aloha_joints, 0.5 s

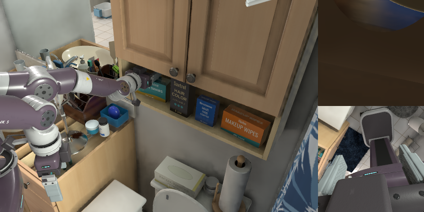R joints -48 12 -9 123 -1 54 49, 284 37 94, 0 0 -100, 0 -100 0, 94. L joints 26 10 84 28 -132 32 142, 603 534 98, 64 75 -15, 76 -65 0, 60. Torso joints 871. Camera 458 -473 703, 14 78 -61, 99 -17 1
[0.452, 0.178, 1.471, 0.489, -2.311, 0.566, 2.478, 0.64, -0.846, 0.210, -0.149, 2.139, -0.011, 0.940, 0.852, 1.00, 0.871]

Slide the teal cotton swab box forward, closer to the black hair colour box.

[0.461, 0.073, 1.562, 0.543, -2.480, 0.539, 2.618, 0.64, -0.845, 0.214, -0.145, 2.141, -0.011, 0.929, 0.851, 1.00, 0.874]
